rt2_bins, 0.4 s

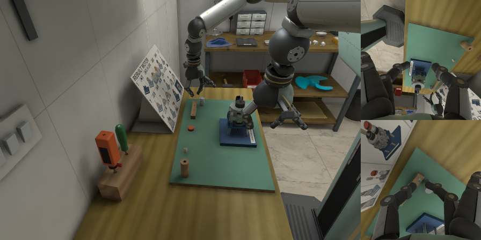R 639 -205 923, -3 -2 -100, -71 -70 4, 17, tips 0 -18 145, 23 101 131, 0 17 147, -23 102 129. L 383 235 1079, 4 -17 -98, 98 21 0, 46, tips 0 33 145, 23 -102 130, 0 -31 146, -23 -102 130. Base. Camera 489 771 1459, 19 -79 -58, -98 -20 -4

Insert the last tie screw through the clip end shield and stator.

0 128 129 112 128 128 128 219 128 128 128 128 128 128 128 128 128 128 128 128 128 128 128 128 128 128 162 128 128 128 128 128 128 128 128 128 128 128 128 128 128 128
